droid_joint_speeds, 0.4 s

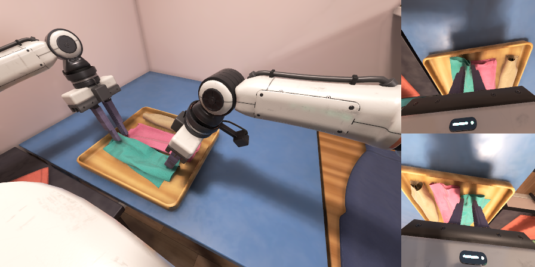R joints 102 -12 -97 80 107 -55 -8, 348 261 42, -5 46 -88, -99 -12 0, 26. L joints 110 97 -99 104 104 -97 -73, 337 470 43, 3 -24 -97, 99 12 0, 20. Torso joints 202. Base. Head 32 42. Camera 141 44 398, 63 39 -67, 53 -85 0

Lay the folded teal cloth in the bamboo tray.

[0.07, 0.04, 0.08, 0.07, 0.03, -0.06, 0.05, 0.78, 0.04, -0.03, 0.11, -0.02, 0.04, -0.14, 0.04, 0.82, 0.000, 0.000, 0.000, 0.000, 0.00, 0.00]
